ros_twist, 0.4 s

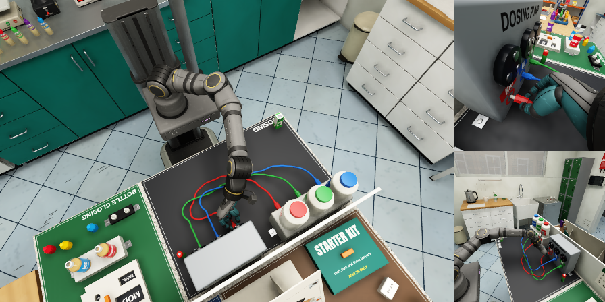R 669 19 54, 55 14 -83, -1 -99 -17, 3, tips 13 28 104, 14 51 105, 5 38 53. Base. Camera 814 -18 899, -43 14 -89, 43 90 -6

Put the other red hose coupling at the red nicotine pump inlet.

twist: {linear: {x: 0.009, y: 0.000, z: 0.002}, angular: {x: 0.00, y: 0.00, z: 0.00}}
gripper: {position: 0.000}
thumb: {thumb_x: 0.003, thumb_y: 0.015, thumb_z: -0.009}
index: {index_x: 0.004, index_y: -0.017, index_z: -0.013}
middle: {middle_x: 0.000, middle_y: 0.000, middle_z: 0.000}
cmd_vel: {linear: {x: 0.000, y: 0.000}, angular: {z: 0.000}}
